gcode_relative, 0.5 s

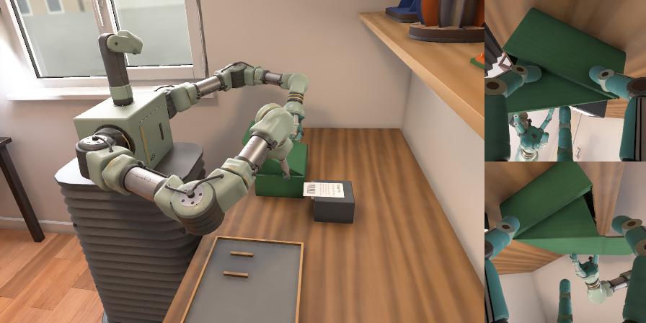R 497 -5 151, -6 67 -74, -48 63 61, 124, tips 0 -69 147, 61 35 147, -61 35 147. L 518 246 97, -13 -65 -75, 62 54 -57, 69, tips 0 42 146, 36 -21 147, -37 -22 147. Base. Camera 596 -933 622, -19 87 -46, 98 18 -7

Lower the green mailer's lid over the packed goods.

T1 G91 G1 X-51.1 Y44.2 Z71.7 A0.9 B4.9 C-6.9 S129.6
T2 G91 G1 X0.0 Y0.0 Z0.0 A0.0 B0.0 C0.0 S53.6
T2 M100 (middle) 1.1 0.8 -0.1
